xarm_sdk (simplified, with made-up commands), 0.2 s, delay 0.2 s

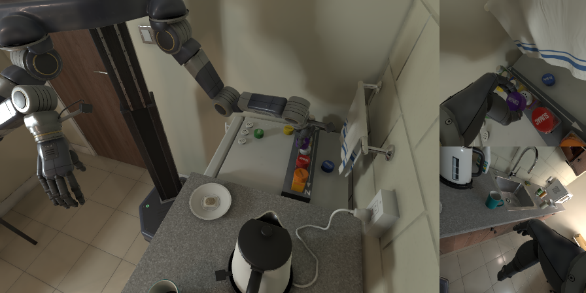R 425 -158 302, 0 0 -100, 100 0 0, 96, tips 15 -12 123, 21 106 124, 4 106 125, -13 107 122, -28 104 102. L 396 582 159, 0 0 -100, 55 -84 0, 40, tips 15 -18 124, 24 -72 126, 6 -73 125, -10 -42 57, -22 -41 51. Base. Camera 910 113 791, -68 18 -71, 32 94 -7
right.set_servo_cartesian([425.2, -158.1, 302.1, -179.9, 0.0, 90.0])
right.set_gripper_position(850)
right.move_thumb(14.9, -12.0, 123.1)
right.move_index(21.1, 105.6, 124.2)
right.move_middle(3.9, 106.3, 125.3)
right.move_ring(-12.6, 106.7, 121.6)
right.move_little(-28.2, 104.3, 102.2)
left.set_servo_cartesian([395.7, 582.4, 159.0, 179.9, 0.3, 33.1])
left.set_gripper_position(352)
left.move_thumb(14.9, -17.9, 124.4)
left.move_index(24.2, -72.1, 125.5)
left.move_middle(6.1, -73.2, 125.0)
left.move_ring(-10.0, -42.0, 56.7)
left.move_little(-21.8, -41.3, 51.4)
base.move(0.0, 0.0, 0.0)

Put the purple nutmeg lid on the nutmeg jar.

right.set_servo_cartesian([425.1, -157.9, 302.1, -179.9, 0.0, 90.0])
left.set_servo_cartesian([398.4, 600.6, 149.3, 180.2, 0.0, 35.1])
left.set_gripper_position(222)
left.move_thumb(16.1, -37.8, 120.4)
left.move_index(22.8, -61.5, 123.4)
left.move_middle(5.9, -63.3, 122.3)
left.move_ring(-10.8, -42.7, 56.0)
left.move_little(-21.4, -41.0, 51.5)
